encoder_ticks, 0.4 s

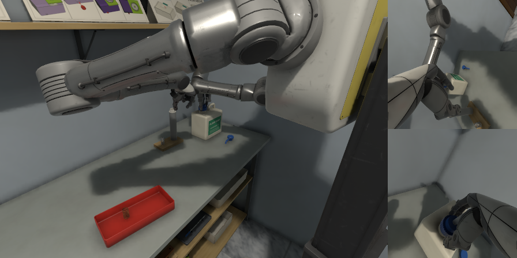R joints 46 7 -31 60 -5 -93 88, 760 -171 199, 0 3 -100, 57 -82 -2, 54, tips 13 15 134, 26 86 136, 7 86 136, -11 43 71. L joints 48 58 -67 129 46 -44 -16, 562 92 312, 48 -3 -87, 6 100 0, 25, tips 14 -22 134, 16 -80 136, 7 -47 80, -11 -44 71. Torso joints 916. Base. Camera -183 546 629, 74 -51 -44, -57 -82 0
2566,2132,1692,2732,1987,993,3054,54,13,15,134,26,86,136,7,86,136,-11,43,71,2599,2703,1288,3515,2576,1545,1865,25,14,-22,134,16,-80,136,7,-47,80,-11,-44,71,916,0,0,2048

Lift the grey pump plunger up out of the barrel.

2658,2061,1739,2531,1966,919,3261,42,14,20,134,25,79,136,7,78,136,-11,43,71,2598,2703,1288,3517,2574,1544,1866,25,14,-22,134,16,-79,136,7,-47,80,-11,-44,70,916,0,0,2048
